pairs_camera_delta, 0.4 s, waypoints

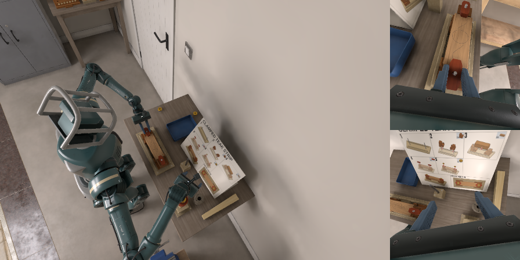R -11 252 1100, 29 -6 95, 79 58 -20, 82. L -317 6 1421, 29 89 35, -86 40 -31, 27. Base. Camera 2189, 10 -46 -88

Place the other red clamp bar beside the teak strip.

R: position x=+0 y=+0 z=+0 | L: position x=+0 y=+2 z=+3 rotation rx=+1.8 ry=-0.4 rz=+0.4 grip=-25 | base forward=+0 left=+0 turn_left=+0.0
